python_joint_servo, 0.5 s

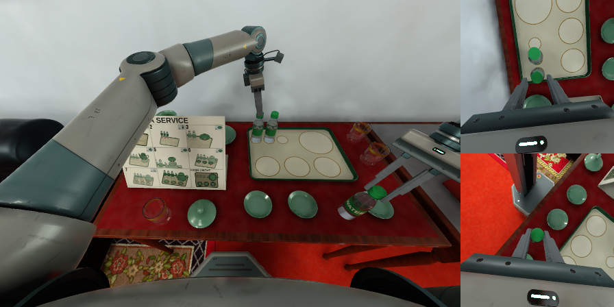R joints 86 92 -77 129 -61 94 -80, 321 -429 190, -20 35 -91, 87 50 0, 33. L joints 95 -3 -89 52 -79 83 -36, 717 -150 194, 0 -20 -98, -100 1 0, 51. Torso joints 649. Base. Head 0 50. Camera 131 -31 592, 64 2 -77, 0 -100 -2
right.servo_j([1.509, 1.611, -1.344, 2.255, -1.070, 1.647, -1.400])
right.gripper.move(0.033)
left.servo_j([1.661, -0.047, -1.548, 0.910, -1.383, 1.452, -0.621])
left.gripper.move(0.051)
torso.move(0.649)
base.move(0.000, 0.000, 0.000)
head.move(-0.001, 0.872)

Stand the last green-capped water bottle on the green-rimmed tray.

right.servo_j([1.545, 1.282, -1.288, 1.986, -1.075, 1.727, -1.300])
right.gripper.move(0.027)
left.servo_j([1.705, 0.159, -1.541, 1.044, -1.363, 1.568, -0.840])
left.gripper.move(0.091)
